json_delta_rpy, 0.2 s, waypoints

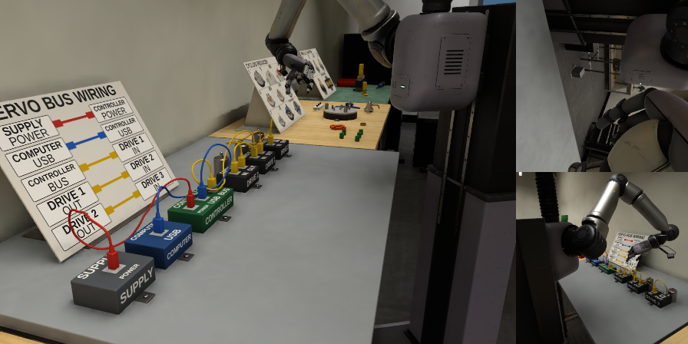R 308 -233 1041, 33 58 -74, -81 58 10, 28, tips 13 11 105, 13 68 106, 6 36 62, -8 34 55. Base. Camera 650 974 1209, -18 -93 -31, -98 19 0

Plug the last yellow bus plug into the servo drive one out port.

{"done": true}
